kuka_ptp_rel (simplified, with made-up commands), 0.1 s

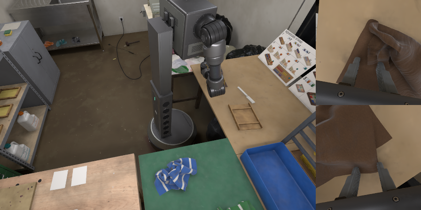R joints 11 13 -75 103 40 -98 73, 298 -62 855, 12 -9 -99, -61 -79 0, 36. L joints 9 -4 -40 87 60 -88 -31, 433 82 859, 15 -3 -99, -19 -98 0, 35. Torso joints 945. Base. Camera -466 -912 1864, 21 60 -77, 93 -37 -4

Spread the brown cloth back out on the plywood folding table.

R: PTP_REL {A1 0.10, A2 -0.16, A3 -0.04, A4 -0.18, A5 -0.03, A6 -0.09, A7 0.06}
R: GRIP(25.4)
L: PTP_REL {A1 -0.03, A2 -0.06, A3 0.10, A4 -0.02, A5 -0.06, A6 0.01, A7 -0.03}
L: GRIP(25.7)
